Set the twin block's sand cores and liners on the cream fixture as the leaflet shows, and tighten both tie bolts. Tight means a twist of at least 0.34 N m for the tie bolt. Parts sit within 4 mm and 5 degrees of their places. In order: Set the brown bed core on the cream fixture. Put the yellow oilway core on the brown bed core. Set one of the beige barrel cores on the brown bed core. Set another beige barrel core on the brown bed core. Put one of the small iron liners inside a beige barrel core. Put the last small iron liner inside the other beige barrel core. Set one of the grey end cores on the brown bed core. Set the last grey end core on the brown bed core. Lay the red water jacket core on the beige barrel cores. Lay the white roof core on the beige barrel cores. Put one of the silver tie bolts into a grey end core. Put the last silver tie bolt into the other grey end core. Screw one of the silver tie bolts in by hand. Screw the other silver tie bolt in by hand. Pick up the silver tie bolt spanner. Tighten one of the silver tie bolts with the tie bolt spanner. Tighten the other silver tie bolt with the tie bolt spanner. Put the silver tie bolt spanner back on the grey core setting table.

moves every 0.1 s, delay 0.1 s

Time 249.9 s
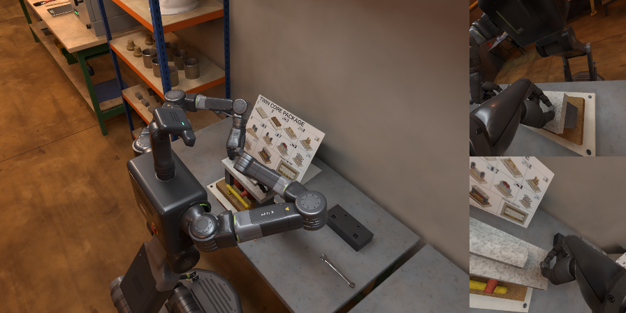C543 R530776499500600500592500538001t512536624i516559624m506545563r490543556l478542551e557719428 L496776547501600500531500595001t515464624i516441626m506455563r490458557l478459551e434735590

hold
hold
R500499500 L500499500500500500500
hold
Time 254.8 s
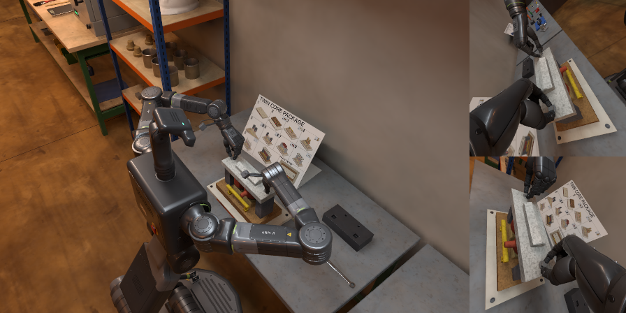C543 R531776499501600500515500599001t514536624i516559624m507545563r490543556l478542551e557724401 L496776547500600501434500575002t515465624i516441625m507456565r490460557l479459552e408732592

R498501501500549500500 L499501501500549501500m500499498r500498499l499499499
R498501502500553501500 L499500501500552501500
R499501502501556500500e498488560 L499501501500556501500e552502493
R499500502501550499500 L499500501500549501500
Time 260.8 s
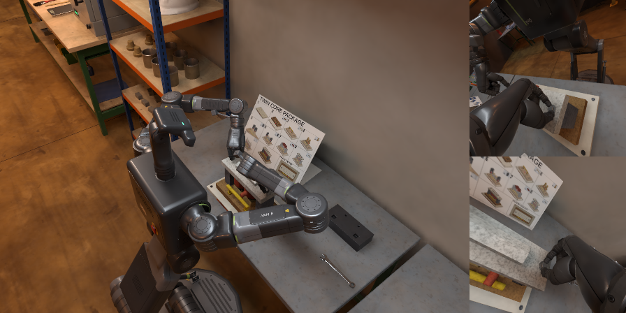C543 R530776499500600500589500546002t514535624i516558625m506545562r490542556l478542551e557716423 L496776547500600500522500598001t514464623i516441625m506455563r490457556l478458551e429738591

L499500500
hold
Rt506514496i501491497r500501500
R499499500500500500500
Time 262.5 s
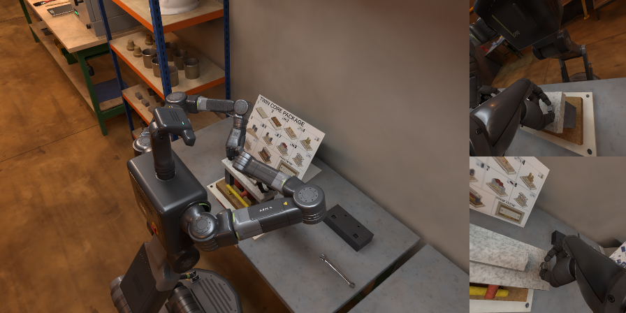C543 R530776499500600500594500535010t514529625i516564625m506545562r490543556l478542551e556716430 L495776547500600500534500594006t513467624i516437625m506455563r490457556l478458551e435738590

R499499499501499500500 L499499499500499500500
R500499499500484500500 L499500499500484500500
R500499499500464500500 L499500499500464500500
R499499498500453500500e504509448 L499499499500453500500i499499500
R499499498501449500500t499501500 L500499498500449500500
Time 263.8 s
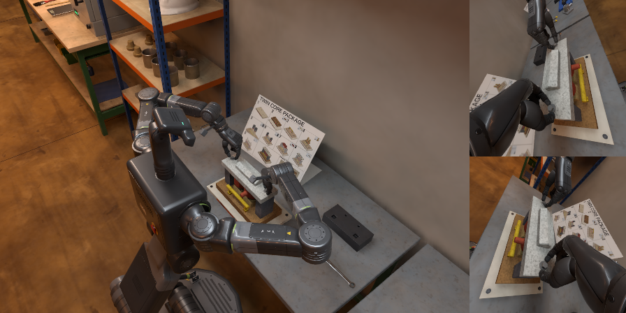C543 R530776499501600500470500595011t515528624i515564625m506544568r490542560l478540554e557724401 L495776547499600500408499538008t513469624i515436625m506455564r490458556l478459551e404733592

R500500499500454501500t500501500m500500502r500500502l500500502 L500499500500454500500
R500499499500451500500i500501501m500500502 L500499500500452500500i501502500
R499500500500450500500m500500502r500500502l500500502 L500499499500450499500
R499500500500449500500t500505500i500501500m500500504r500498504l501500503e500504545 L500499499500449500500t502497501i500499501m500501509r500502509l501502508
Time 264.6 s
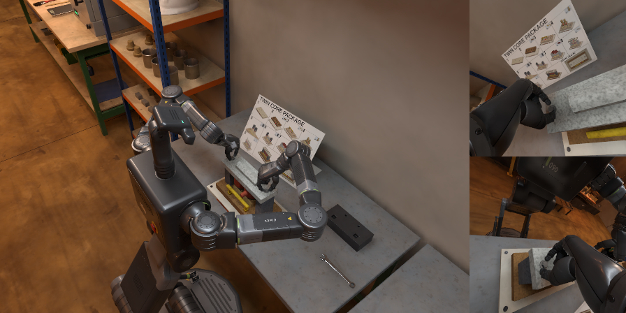C543 R531776499499600501400499493006t516533625i515566625m506543574r490540566l479539559e558735429 L495776547501600499441500419007t514468625i515435626m507457573r490460566l479461559e432730590

R499500499500529499500t500506498i501493499m500500498r500501498l500500499e503496475 L499500499500529501500t502491498i501510498m500500497r500500497l500500497
R499500499500549499500m500500497r500500497l500500497 L499500499500548501500t502490498i501509498l501500497
R499500499500555500500i500495499m500500497 L498500500501555500500t501490497i501507498m500500497r500500497
R499500499501554500500t501506499i500495499m500500497r500500497e499493452 L499500500500554500500t500489496i501509497m500500497r500500497l501499497
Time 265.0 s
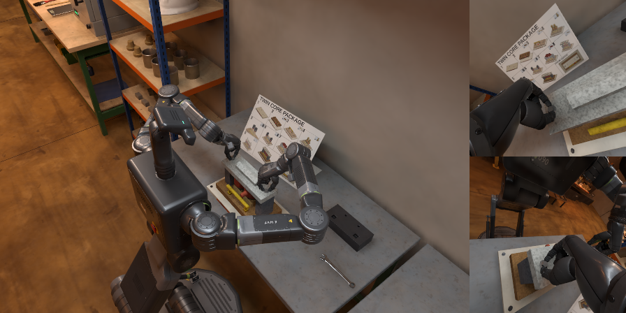C543 R531776499500600500402500522003t515535624i516562625m506543573r490540565l479539559e559734421 L496776547500600500421499439003t515466624i516441625m506457572r490460564l479461557e423730592

R500501499501551500500t501508498i500495499m500500497r500500497l500500498 L499500500500551500500t500489497i502510497m500500497e456505499
R500501499501548500500t502509498i500495499m500500497l500501498e495482467 L499500500499548499500m500500497r500500497
R500501500501544500500t503510497i501493498m500500497r500500497l501501498 L500500500499544499500m500500497r500500497l500500498
R500501500501542500500t503512496i501491497m500500497l501501498e495481482 L500500501499542500500
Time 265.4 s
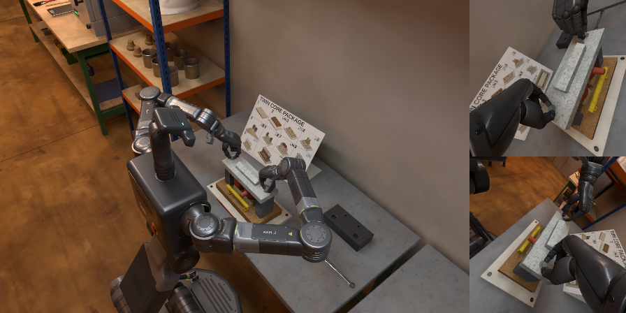C543 R530776499501600500442501581001t513536624i516560624m507544569r490540561l479540556e558729405 L495776547500600501400500508001t516464624i516440625m506456568r490460561l479460554e405732592

R500501500501542500500 L500500500500541500500m500500497r500499497l500500498
R499501500500541500500t502513496m500500497r500501498l500500498e498483498 L500501500499540500500
R499501500500540500500e499483507 L500501500499540500500
R499501500501540500500 L500500500500541500500m500499498r499499499l500499499
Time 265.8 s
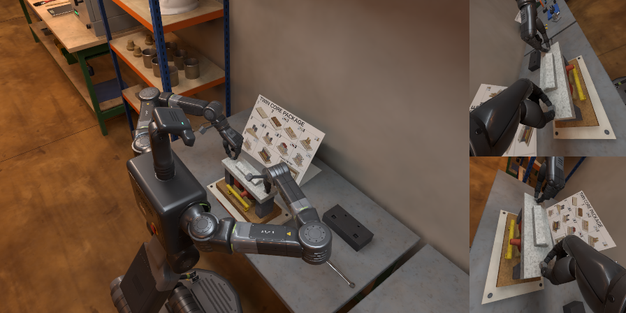C543 R530776499500600500498500600000t513536624i516559624m507544566r490540559l479540553e556722401 L495776547500600501422500562001t515464624i516440625m507456565r490459557l479460552e406733592

R500501500501544500500t504513496m500501498r499501498l500501498 L500500500500544501500e533503501
R500501501500550500500e502487542 L500501500500549501500
R500501501500554500500 L500500500500553501500m500499499r500499499l500499499
R500501501500557499500r500502499 L499500500500556500500
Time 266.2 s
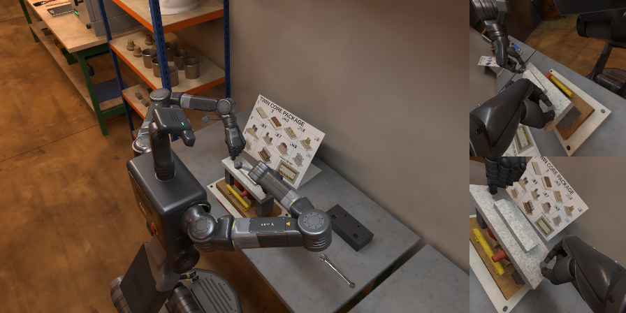C543 R530776499499600500557501582001t513536624i516559624m507544563r490542557l478541551e557717411 L495776547500600500474500597002t515464624i516440625m507455563r490458557l478459551e419735592

R500500501501546499500e495492552 L500500500500545500500e542500493
R500500501501525499500 L500500500500524500500t501489496i501512496r500499500
hold
hold
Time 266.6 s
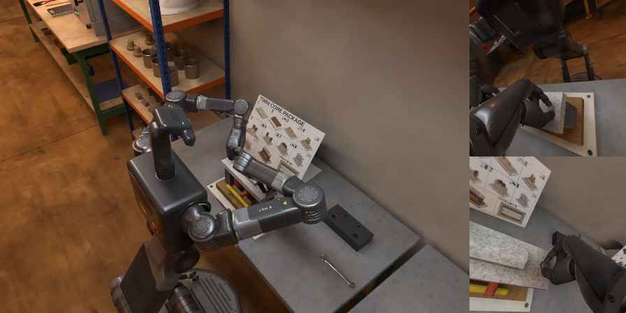C543 R530776499500600500594500535001t512536624i516558624m507545563r490543556l478541551e555713429 L495776547500600499533501594002t515464624i516440625m507455563r490457556l478458551e435736590

hold
R500499500500500500500
Rt506514496i501493498
hold
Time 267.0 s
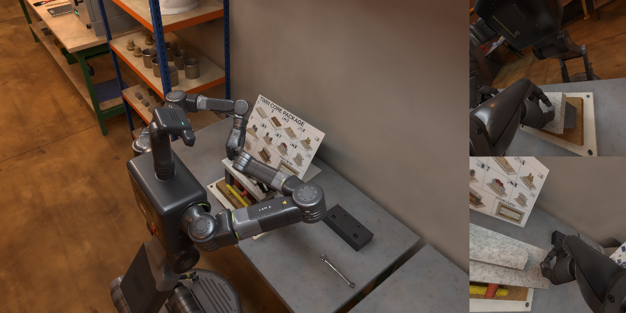C543 R530776499500600500594500535001t512536624i516559624m507545563r490543556l478541551e555713430 L495776547500600500534500594002t514464624i516441625m507455563r490457556l478458551e435736590

hold
Rt505511496i501494498 Lt502491497i502510497
R501500501t502505499i501497499 Lt501496499i501504499
R501501501t500499500i500501500 Lt500501500i500499500
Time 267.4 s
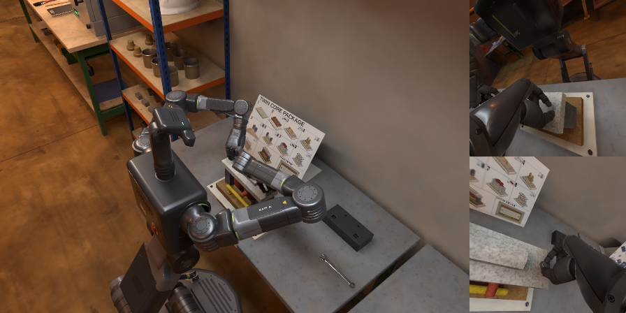C543 R530776499500600500594500535001t513536624i516559624m507545563r490543556l478541551e555713429 L495776547500600500533500594002t514465624i516441625m507455563r490457556l478458551e435736590

Rt500499500
Rt500499500i499502500 Lt500502500i500498500
Rt501498500i500503500 Lt500502500i500498500
Rt501498500i500503500 Lt500503500i500498500
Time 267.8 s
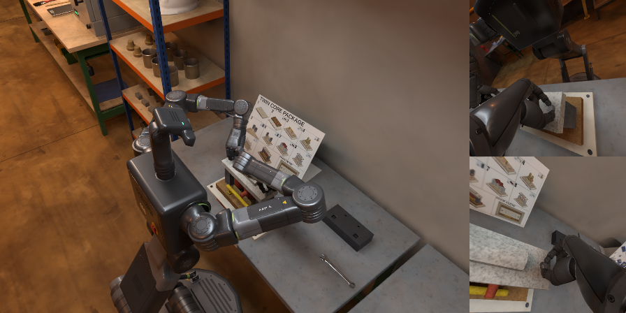C543 R530776499500600500594500535004t512533624i516561624m507545563r490543556l478541551e555713430 L495776547500600500533500594005t514466624i516438625m507455563r490457556l478458551e435736590

Ri500501500 Lt500502500
R499500500500499500500i500499500 L499500499500499500500i499499500
R499500500500484500500i500498500 L499500499500484500500
R499500499500464500500t502499500 L499499499501465500500
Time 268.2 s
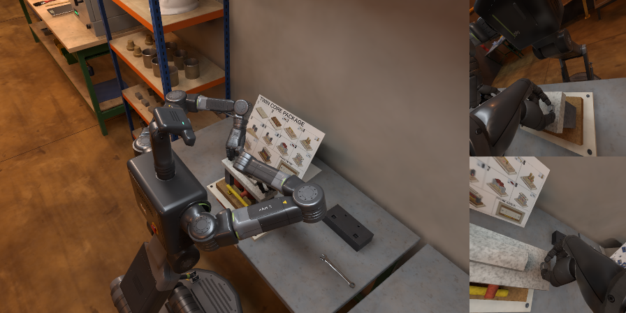C543 R530776500500600500593500537007t512532624i516562624m507545563r490543556l478541551e555713430 L495777547500600500531500595008t514468624i515437625m507455563r490457556l478458551e434736590

R500500498501452500500e504510446 L499499499500453500500
R500500498501450499500 L500499499500450500500
R500500498501451499500 L500499499500451500500e459493502
R501500499501453500500e496505464 L500499499500454499500
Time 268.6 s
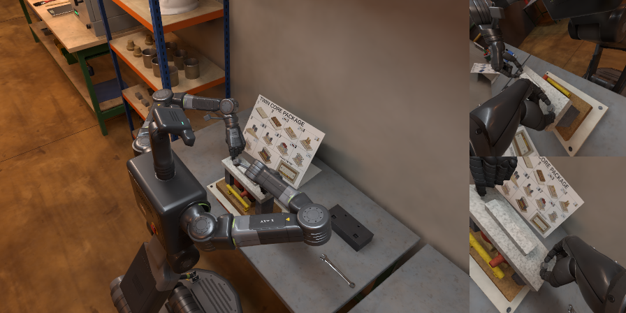C543 R530777499500600499551500586007t515531624i516561624m507545563r490543556l478541551e557717412 L495776547499600501466499594009t514468624i515436625m507455563r490457556l478458551e420736592

R501500499501456500500t498500500 L500499500500457499500i500501499
R501500499501459500500t498501500i500499500 L499499500499459499500
R501500500501460500500t498501500 L500499499499460499500
R501500500501460501500t498501500e504524503 L500500499500460500500
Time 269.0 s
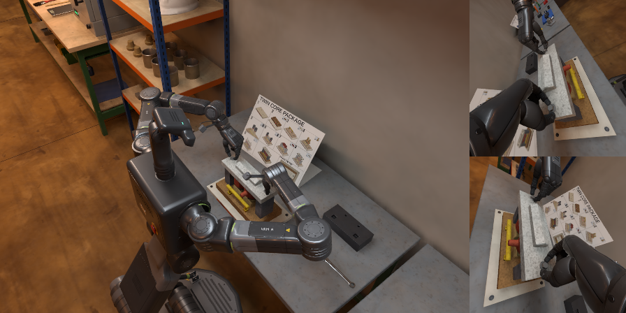C543 R530777499501600500491501600007t514531624i516562625m507545563r490543556l478541551e556719401 L495776547500600500418500557008t514469624i515437624m507455563r490457556l478458551e406733592

R500500500500458501500e506539510 L500499499500459500500i500500501
R500500499500456500500i500498499 L500499499500457500500
R500500499500453500500 L500499499500453500500
R500500500500451500500 L500499500500451500500
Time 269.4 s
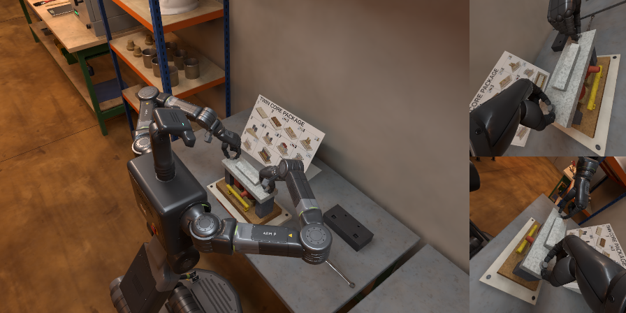C543 R530776499501600500436501577006t512532624i516562624m507545563r490543556l478541551e558731405 L495776547500600500400500500009t514469624i515436625m507455563r490457556l478458551e405732592

R500500500500450500500 L501500500500450500500
R500500499500449500500t503505500i499504501m499499511r500497510l501498509e500505546 L501500499500449500500t501497500i499500500m500502512r500503510l501503509
R500500499499449500500 L501499499500449500500i500499500
R500500499499458500500i500504501 L500499499501457501500t501497500
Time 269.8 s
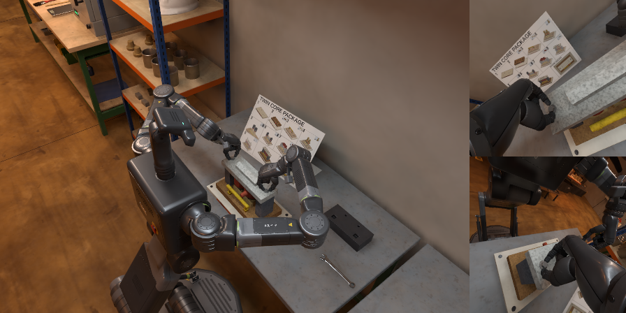C543 R530776499500600501401500515004t513534624i515563625m506543568r490541560l479540555e559735421 L495776547501600499425500434007t514468624i515436625m507457568r490459561l479461555e421730592

R499500499500478500500t501502499i500499500l500500502 L499500499501477501500i501504499m499499503
R498500499500504499500t501506498i501493499m500500499r500500499l500500499 L499500498501503501500t502493498i501509498m500500498r500499498l500499499e499497501
R498500499500532499500m500500497r500500497l500500497e503497473 L499500498500531501500t502490497i501511497m500500497r500500497l501500497e465500508
R499500499500549499500 L499500499500549501500t502489497i501509498m500500497r500500497l501500497
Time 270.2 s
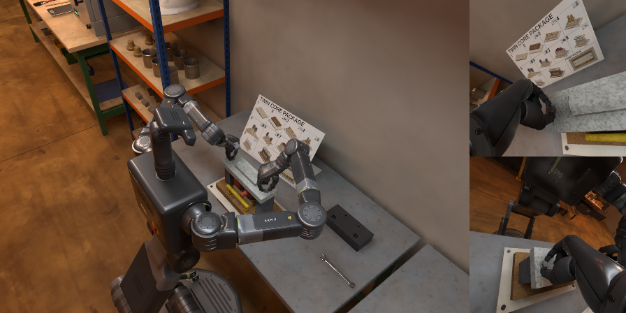C543 R530776500500600500400500497003t515535624i516563625m506543573r490540565l479539559e558736430 L496776547500600500438500421004t514467624i516440624m506457573r490459565l479461559e434728590

R500500499500555500500t501507498m500500497r500500497l500500497e501494451 L499500500500555500500t502489497i502509498m500500497r500500497l501500497
R500501499501554500500t502508498i501495499m500500497r500501497 L499500500500554500500i501509497m500500497r500500497
R500501499501551500500t503510497i501494498m500500497l500501498 L499500499500550500500t500490497m500500497l500500498
R500501499501547500500t503511497i501494498m500500497r500501497l501501498e496482467 L500501499499547500500i501510497m500500497r500500497l500500498
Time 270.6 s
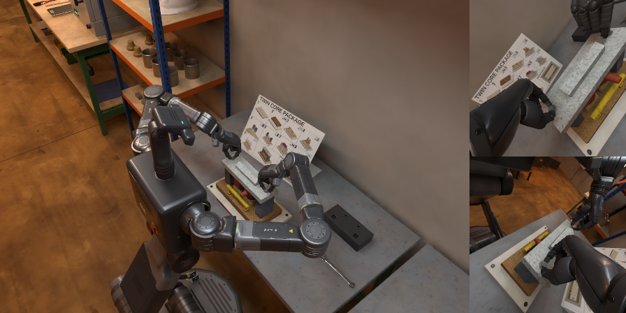C543 R531776499501600500425501566001t514535624i516560625m506543569r490541561l479539556e559733412 L495776547499600501401500485001t516465624i516441624m506456569r490460561l479461555e411731592

R499501499501545500500t503513496i500493498m500500497l501501498 L500500500499545500500t499491497m500500497l500500498e484503499
R499501499501544500500 L499500500499543500500
R499501499501543500500t504514495m500501497r500501498l500501498 L499501500499543500500m500500497r500499498l500499498
R499501500501542500500 L500501499499542500500
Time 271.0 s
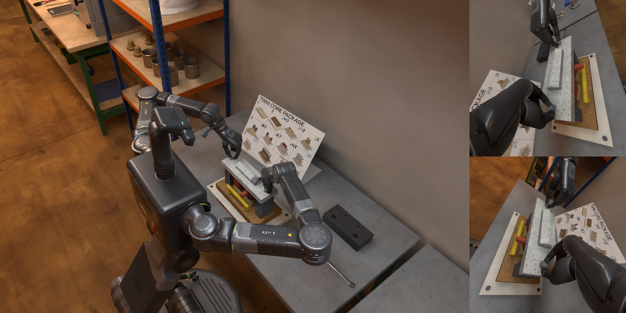C543 R531776499501600500478501598000t513536624i516559624m506543566r490541559l479540553e557726401 L495776547500600501411499546000t515464623i516440625m507456566r490460559l479461553e404732592

R499501500501541500500e499486510 L500501500499541500500
R499501501501542500500t504513496m500501499r499501498l500501499 L499501500499542500500t499492498i502511496m500499498r499499499l500499499
R499501501500545500500 L499501500500545501500
R499501501500550501500e502489544 L499501500500550501500
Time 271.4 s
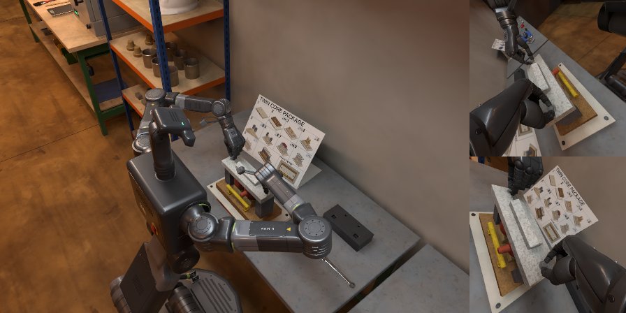C543 R530776499500600500537500593001t513536624i516559624m506545563r490542557l478542552e557720404 L495776547501600501452500588001t514464623i516440625m507456564r490459557l478459551e412735592

R499501501501554500500 L500501500499554501500r500499499l500499499
R499501501501556500500e496487560 L499501500499556501500
R500500502501542499500 L499500500500542501500
R500500502500520499500 L500500500500521500500
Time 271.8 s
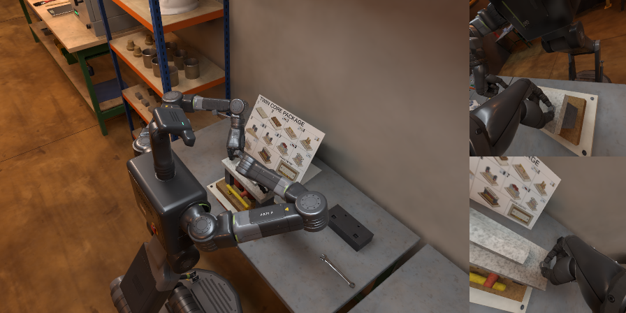C543 R530776499500600500590500543001t513536624i516558624m506545563r490543556l478542551e557716424 L495776547500600500524500597001t513464624i516441624m507455563r490458556l478458551e430737591

hold
R500500501t507514496
hold
R500499500500500500500
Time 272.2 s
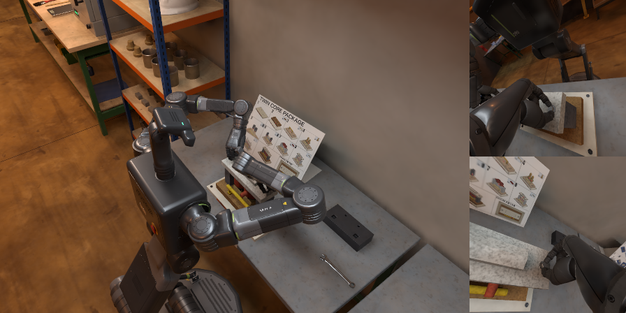C543 R530776499501600500594500535001t512536624i516558624m506545563r490543556l478542551e556715430 L495776547501600500534499594001t513464624i516441625m507455563r490458556l478458550e435737590

hold
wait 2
Rt505510497i501496499 Lt501493498i501508497
R500500501t501503499i500499499 Lt500498499i500503499
R501501502501501500500t500499500i500501500 Lt500501500i500499500
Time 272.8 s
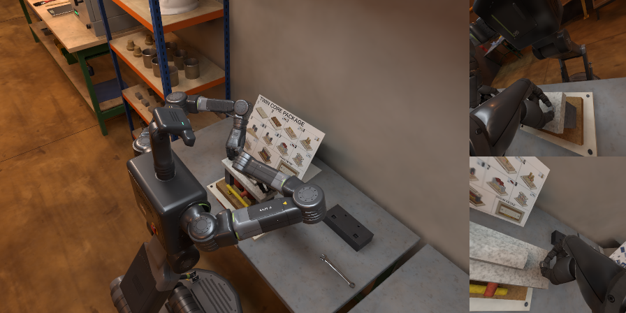C543 R530776499501600499594500535001t514536624i516559624m506545563r490543556l478542551e556715430 L495776547500600500534500594001t513464624i516441624m507455563r490458556l478458550e435737590

Rt500499500i500501500 Lt500501500i500499500
Rt501499500i500502500 Lt500502500i500498500
Rt501499500i499503500 L499500500t500503500i500498500
Rt501498500 Li500498500
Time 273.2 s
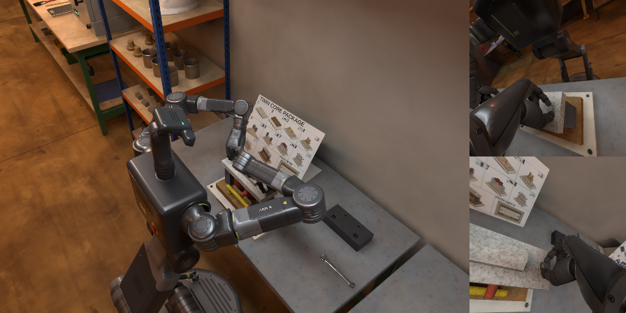C543 R531776499501600499594500534005t512533624i516561624m506545563r490543556l478542551e556715430 L495776547500600500534500594004t513466624i516439625m507455563r490458556l478458550e435737590

Rt502499500i500501500 Li500498500
R499500500501497500500t502499500i500498500 L500499499500497500500
R499500499501480500500i500498500 L500499499500480500500
R499500499501461501500t503499500 L500499499500461500500
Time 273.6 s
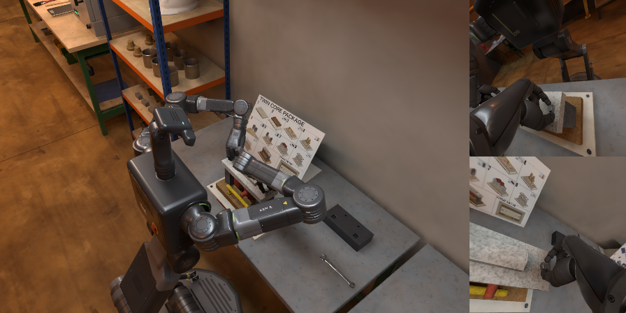C543 R531777500500600499592500538007t512531624i516562624m506545563r490543556l478542551e556715430 L496777547500600500530500595008t513468624i516437625m507455563r490458556l478458550e435737590

R499500498501450500500t502500500e504511444 L499499499500451500500e456497507
R499500498501449500500 L499499498500450500500
R500500498501451500500 L499499499500451499500
R501500499502454500500e495504466 L500499499500454499500i500501500
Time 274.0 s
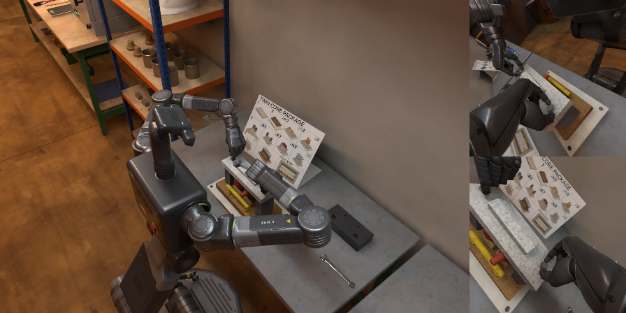C543 R530777499500600498547501588007t516531624i516561624m506545563r490543556l478542551e557718411 L495777547499600501463499593008t513468624i516436625m507455563r490458556l478458550e419737592

R500500500502457500500t498500500 L500499500499457499500
R501500500501459501500t497500500 L500499500499460499500
R501500499501460501500 L500499499500461500500e483493499
R501500500501459501500t497499500e504521502 L500499499500460500500i500501500
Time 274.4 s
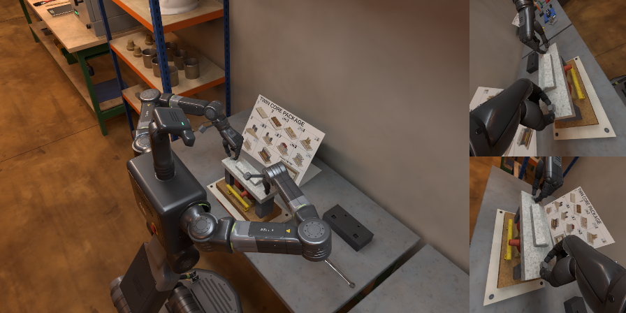C543 R530777499501600499488501599007t515532624i516561624m506545563r490543556l478542551e556720401 L495777547500600500416500555008t513468624i516436625m507455563r490458556l478458550e406735592

R500500500501459500500 L500499499500459500500
R500500499501457500500 L500500499500457500500
R500500499501454500500t498500500i500498500e505521528 L500500499500454500500
R500500500500452501500 L500499500500452500500
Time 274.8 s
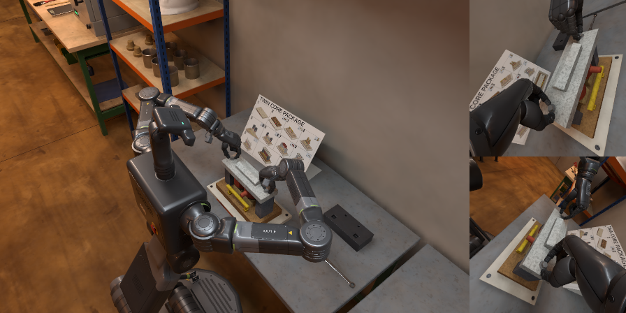C543 R530777499501600500434501575007t513531624i515562624m506545563r490543556l478542551e558728405 L495777547499600500400499498007t513468624i516437625m507455563r490458556l478458550e405733592

R500500500500450501500t500500501 L501499500500450500500
R500500499500449500500t503504501i500498501m500498511r500497510l501497508 L501499499500449500500t502497501i499498501m499501512r500502510l501503509
R500501499500448499500t503505500i500498501e498502547 L501499499500448500500e563494491
R500501499499460499500t502506500i500502501 L500499499501460500500t502496500
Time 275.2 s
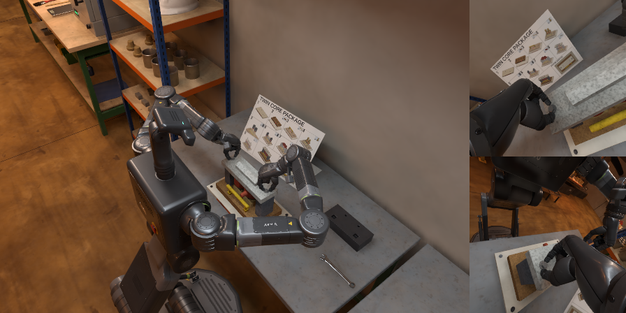C543 R530776499500600501401500513005t514533625i515562626m506543568r490540561l479540555e559734421 L495776547500600499426500433007t513468624i515436625m506457568r490459561l479460555e423732592

R500501499499479499500t500502499i500498499 L500500499501478501500t502497499i500504499m500499502
R500501498499507499500t501506498i501493498m500501500r500501500 L500500498501506501500t502492497i501509497m500500498r500500499l500499499e496497501
R500501498500534499500t501510497i502488497m500500497r500500497l500500498 L500500498500534501500t503490497i502510497m500500497r500500497l501500497
R500501498500551499500t501511497i502488497e503497454 L499500499500551501500t503488497i502509498m500500497l501500497
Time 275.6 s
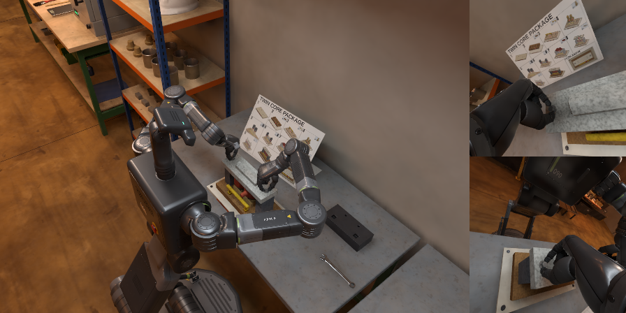C543 R530776500500600500400500498002t514535624i515561625m506543573r490540566l479539559e558734429 L495777547500600500437500422004t513467624i516440624m506456573r490460565l479461559e434730590

R500501498500555500500t503512496i502488496m500500497r500500497l501500497 L499500500500555500500t502488497i501508498m500500497r500500497l501499497
R501501499500553500500t504513496i502488496m500500497r500500497l501501497e498490455 L500500499500553500500t501488496i501509497m500500497r500500497l501500497
R501501498501551500500t505514496i502488496m500500497 L500500499500550500500i501510497m500500497l500500498
R500501498501548500500m500500497r500500497l500500498 L500500499499547500500m500500497r500500497l500500498
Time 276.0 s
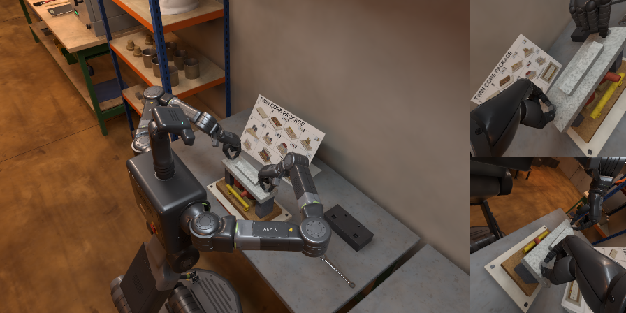C543 R530776500501600499425501566000t513536624i516558625m506544570r490540562l479540556e559732411 L495776547499600501401499486002t515465624i516440624m506456569r490460561l479461555e411732592

R499501498501545500500i501490497m500500497r500501497l500500498e494479475 L500500499499545499500m500500497l500500498
R499501498501542500500 L500500499499542499500
R499501498501541500500m500500497r500501497l500501498 L499500499499541500500t500489497m500500497r500499498l500499498
R498502499501541501500e497481500 L499500499499540500500e514499501
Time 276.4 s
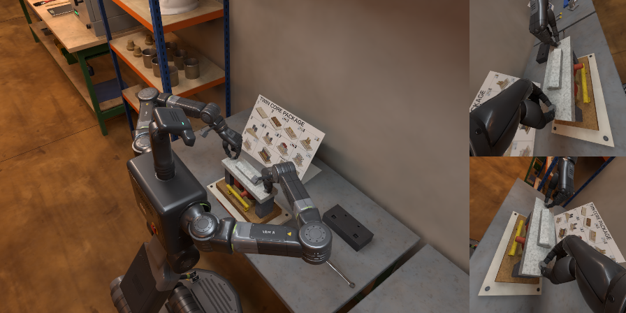C543 R531776499501600500479500598000t513536624i516558625m507544566r490541559l479540553e557724401 L496776547500600501412500547002t514464624i516440625m506456566r490460559l479461553e404734592

R498502499500541501500 L499500499499540500500
R498501499500541500500t505514495i501491497m500501498r500501499l500501499 L499500499500541500500i502511496m500499498r500499498l500499499
R498501500501545500500 L499500499500545501500e534504501
R498501500501551500500e502488543 L499500499500550501500
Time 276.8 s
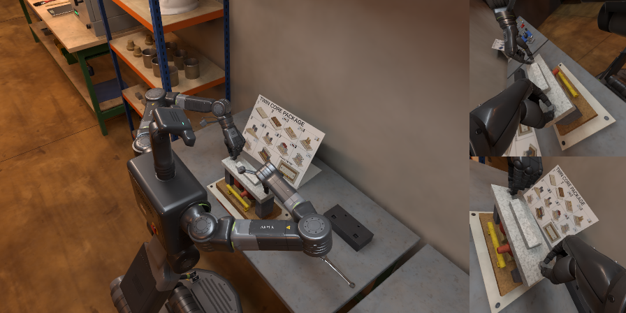C543 R531776499500600499536501593000t514536624i516557625m507544564r490541557l478541552e556718404 L496776547501600501452500588002t513464624i516440625m506455563r490459557l478459551e412734592

R497501501501554500500i501492497r500501499 L499500500500554501500r499498499l500499500
R497501501500556500500e496486562 L499500500500556501500
R497501502501542499500 L499500500500542500500t503491497i502509497
R498501502501520499500 L498500500500519500500t503490497i502510497
